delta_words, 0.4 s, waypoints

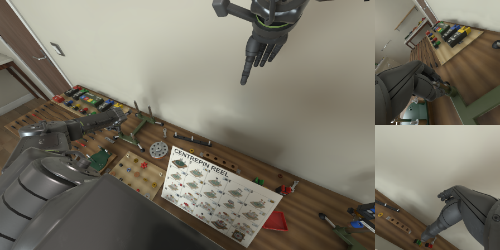R 149 175 318, 0 100 0, 47 0 88, 81, tips 13 -10 103, 18 89 104, 3 90 105, -11 90 102, -24 88 86. L -419 660 517, -1 100 3, 91 3 -42, 8, tips 11 -27 104, 19 -48 106, 5 -46 105, -9 -36 47, -18 -35 43. Base. Head 28 50. Camera 1585, 0 77 64, 100 0 0

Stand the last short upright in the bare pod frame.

R right 0 L down 2 tipright 1 close 8t502485495i499514495m500504499r500500500l501501501 B500500500
